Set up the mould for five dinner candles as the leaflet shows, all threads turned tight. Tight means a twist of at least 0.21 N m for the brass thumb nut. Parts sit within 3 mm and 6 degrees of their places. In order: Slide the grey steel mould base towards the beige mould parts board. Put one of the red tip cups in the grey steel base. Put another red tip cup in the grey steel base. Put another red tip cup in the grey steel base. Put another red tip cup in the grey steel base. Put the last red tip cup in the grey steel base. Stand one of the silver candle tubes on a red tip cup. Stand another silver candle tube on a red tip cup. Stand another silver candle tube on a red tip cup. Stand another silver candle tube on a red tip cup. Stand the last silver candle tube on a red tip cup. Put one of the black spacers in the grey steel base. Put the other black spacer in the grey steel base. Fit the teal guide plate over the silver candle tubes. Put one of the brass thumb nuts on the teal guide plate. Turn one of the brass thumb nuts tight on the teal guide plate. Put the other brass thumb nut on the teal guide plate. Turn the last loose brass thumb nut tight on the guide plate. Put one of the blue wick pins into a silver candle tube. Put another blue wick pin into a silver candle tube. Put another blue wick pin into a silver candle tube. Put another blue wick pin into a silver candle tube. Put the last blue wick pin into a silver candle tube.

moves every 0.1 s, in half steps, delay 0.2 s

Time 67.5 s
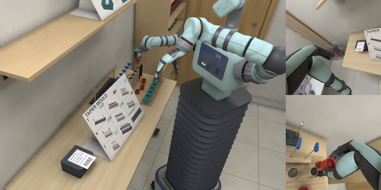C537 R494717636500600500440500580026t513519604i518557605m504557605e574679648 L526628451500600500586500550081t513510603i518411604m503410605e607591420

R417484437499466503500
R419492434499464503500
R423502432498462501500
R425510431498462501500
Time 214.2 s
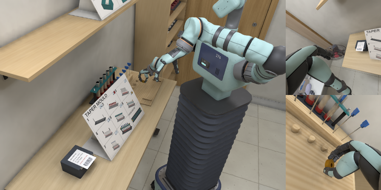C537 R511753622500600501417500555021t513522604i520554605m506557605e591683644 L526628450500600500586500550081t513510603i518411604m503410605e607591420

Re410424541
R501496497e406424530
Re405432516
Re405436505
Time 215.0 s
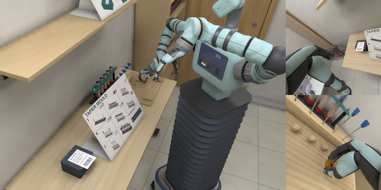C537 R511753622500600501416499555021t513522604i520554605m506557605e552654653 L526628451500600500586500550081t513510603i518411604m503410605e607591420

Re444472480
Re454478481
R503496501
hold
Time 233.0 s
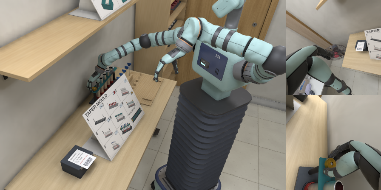C537 R431734567500600500420500440024t513520605i520557605m505558606e511671615 L526628451501600500586499550081t513510603i518411604m503410605e608591420

R503496498500584500500t502525491i499490497e514540487
R502496499501600502500t503528488i499487496m499486494
R502494499501610502500
R500494500501614502500t503525490i498488496m499487495
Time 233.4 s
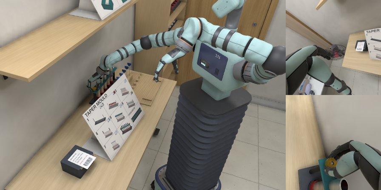C537 R431734567501600499400501494021t512523604i520556605m506558605e513676613 L526628451501600500586500550081t513510603i518411604m503410605e608591420

R500494500501614502500t503523491i498489496m499488495
R501494502503614501500t503522492i498491497m500489496
R503494501503606501500t502516495i499494498m500492497
R504494500502566499500t501506499i500498500m500498500
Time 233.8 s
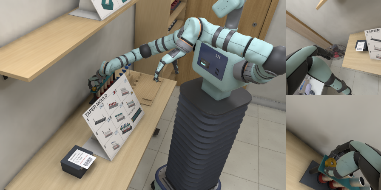C537 R431734567500600499424501565021t512523604i520555604m505557605e509683593 L526628450501600500586499550081t513510603i518411604m503410605e608591420

R504494500502516499500t500500499i500501500m500501500
R505494501503456501500t500499500i500501500m500501500
R505496501500408500500t500499500i500502500m500502500
R505496501499388498500t500498500i500502500m500502500e521488615
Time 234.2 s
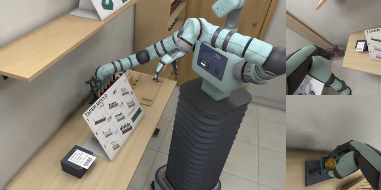C537 R431734567500600500449500586024t512521604i521557605m505559605e509683588 L525628450501600500586499550081t513510603i518411604m503410605e608591420

R505498501500384500500t500498500i500503500m500503500
R504500500500384500500i500501500m500501500
R503496498499386498500m500499500
R503496498497392499500t500498500
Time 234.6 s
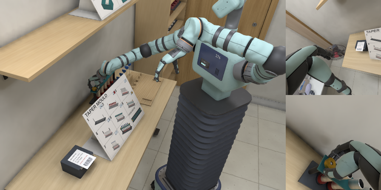C537 R431734567500600501400500509029t512519604i521559605m505562605e513679610 L526628451500600500586500550081t513510603i518411604m503410605e608591420

R502494499497398499500t500501500i499500500m500499500
R500492500497430502500t500505500i499496500
R501492502497472502500t500505500
R503496501t500501500
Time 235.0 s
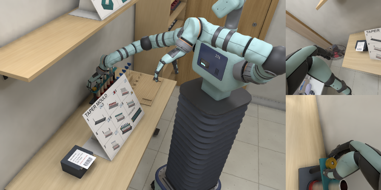C537 R431734567501600500416501446029t512518604i520559605m505560605e512673615 L525628450501600500586499550081t513510603i518411604m503410605e608591420

Rt500506499i500499500m500496499
R502496499500500500500t502521493i499492497m500489496
Rt504535484i498485494m499483493
Rt504537482i498483494m499483493
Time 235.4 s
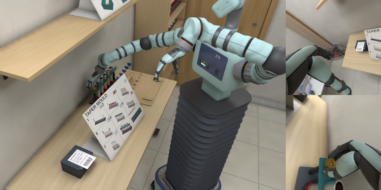C537 R431734567500600500420500440024t513521604i520557605m505559605e512674614 L526628450500600500586500550081t513510603i518411604m503410605e608591420

R502496499500528500500t504537482i497482494m499482493
R500496500503568501500t503535483i497483494m500483493e509514499
R500496500503592501500t502532485i497485495m500484494
R500496500501604502500t501527489i499488496m500487495
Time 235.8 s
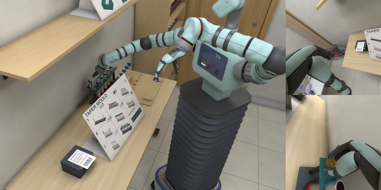C537 R432734567501600500408501462019t514524604i520555605m505557604e513675615 L526628450501600500586500550081t513510603i518411604m503410605e608591420

R498496501499612503500t500521492i499491497m499490496
R499496503499614503500t499516495i499493498m500492497
R499496503501614502500t499512496i499496499m500494498
R501496502500614500500t499511497i499497499m500495499
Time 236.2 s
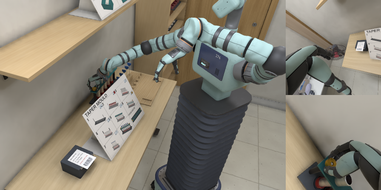C537 R431734567500600500405500532020t514523604i521555605m505557605e512682602 L526628450501600500586499551081t513510603i518411604m503410605e608591420

R503496501502594499500t500507498i499498499m500497499
R505496501503548501500t501502500i500499500m500499500
R505496501503496501500t501500500i500501500m500501500
R504496502500440500500t501499500i500501500
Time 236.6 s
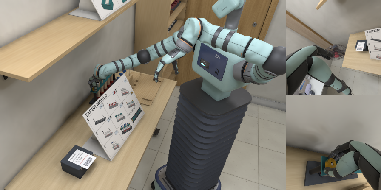C537 R431734567500600500452500588022t512522604i520556605m505558605e508683582 L525628450501600500586499550081t513510603i518411604m503410605e608591420

R505496501498402501500t501499500i500502500m500502500
R505498501500388500500t500498500i500503500m500502500e522484612
R505498501500386500500t500497500m500503500
R504498500499386498500m500501500
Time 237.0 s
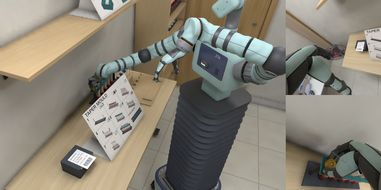C537 R431734567500600501416499554026t514520604i521557605m505559605e512683601 L526628450500600500586500550081t513510603i518411604m503410605e608591420

R503498498499386498500t500497500m500499500
R502494499497392499500t500499500m500499500
R500492500497406502500t499503500i499499501m500498500
R500492500497444502500t499505500i499497501m500495500
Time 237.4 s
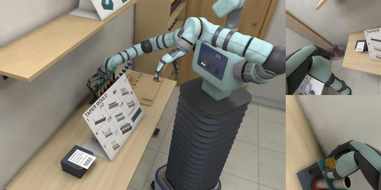C537 R432735567501600502404501471030t514517604i521559605m505560605e513675614 L526628451501600500586499550081t513510603i518411604m503410605e608591420

R502494499498480501500t499505500i500496500
Ri500498500m500499500
R504496500498508501500t501516496i499494498m500495498
R503496498499544498500t503529489i498487495m500488494e513520499
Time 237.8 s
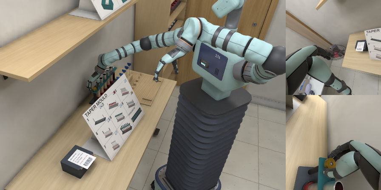C537 R431734567500600501420500440025t513519605i520557605m505557605e513674614 L526628451501600500586500550081t513510603i518411604m503410605e608591420

R503496498499582498500t504532486i498485494m499485493e517544485
R502496499501604502500t503529487i498486495
R500496500501612502500t503529487i498485495m499484493
R498494501501614502500t502527489i498486496m500484494
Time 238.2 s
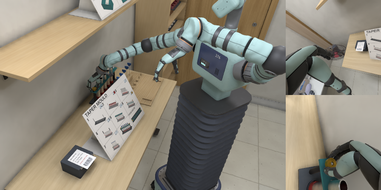C537 R431734567501600500402501479020t514524604i520555604m505557605e515681611 L526628451501600500586499550081t513510603i518411604m503410605e608591420

R499494503503614501500t501524491i498487497m501486495
R501494502503612501500t500522492i498489497m501488496
R502496503503610501500t499517495i498493498m500491497
R505496501503574501500t500508498i499497499m499496499
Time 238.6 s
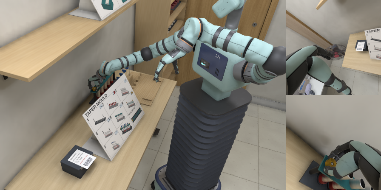C537 R431734567501600499421501561020t515523604i520554605m505556605e512687591 L526628450501600500586499551081t513510603i518411604m503410605e608591420

Rt501501500i500501500m499500500
R505496501500466500500t501499500i500501500m500501500
R504496502498414501500t500499500i500501500m500501500
R505496501498392501500t500498499i500502499m500502499e524500616
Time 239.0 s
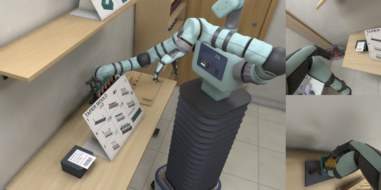C537 R431734567500600501450500587023t514522604i520556605m504558606e510686584 L525628450501600500586499550081t513510603i518411604m503410605e608591420

R505496501500386500500t499497499i500503499m500503499
R504498500500384500500i500503500
R503498498499384498500m500501500
R503496498497388499500
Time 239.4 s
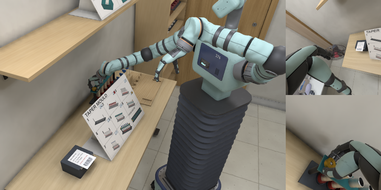C537 R431734567500600501403500525028t515519604i521558604m504560605e515684607 L526628451500600500586500550081t513510603i518411604m503410605e608591420

R502494499496394500500t498499501m501500501
R502494499497424502500t498504501i499496500m501496500
R500492500498466504500t498504501m501496500
R503494501498490501500t499505500i500496500m501495500
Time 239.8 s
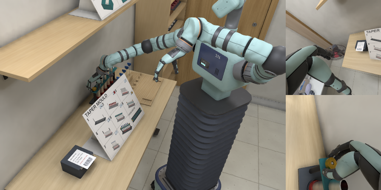C537 R431734567501600501415501447031t514517604i521560605m505561605e514678613 L525628450501600500586499550081t513510603i518411604m503410605e608591420

Rt500501500i500501500m501500500
Rt501517495i499493498m500493497
Rt503530488i498485495m499487494
Rt504535484i498482494m499484493
